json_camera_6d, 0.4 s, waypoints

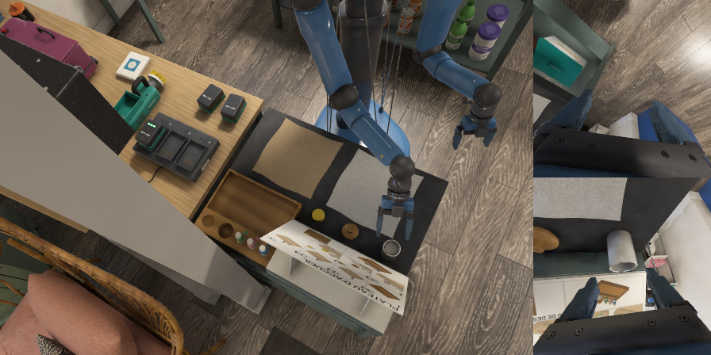R 408 181 1305, -2 94 34, 98 9 -20, 78. L 723 -121 1431, 15 61 78, 99 -9 -12, 94. Base. Camera 2278, -14 -38 -91
{"right": {"position": [0.408, 0.181, 1.305], "rotation": [0.219, -0.328, 0.919, 0.975, 0.094, -0.199], "gripper": 0.078}, "left": {"position": [0.723, -0.121, 1.431], "rotation": [0.001, -0.788, 0.615, 0.989, -0.090, -0.117], "gripper": 0.094}, "base": [0.000, 0.000, 0.000]}

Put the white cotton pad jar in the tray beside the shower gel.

{"right": {"position": [0.413, 0.234, 1.343], "rotation": [0.225, -0.325, 0.918, 0.974, 0.097, -0.204], "gripper": 0.078}, "left": {"position": [0.723, -0.121, 1.431], "rotation": [0.002, -0.788, 0.615, 0.989, -0.090, -0.117], "gripper": 0.094}, "base": [0.000, 0.000, 0.000]}
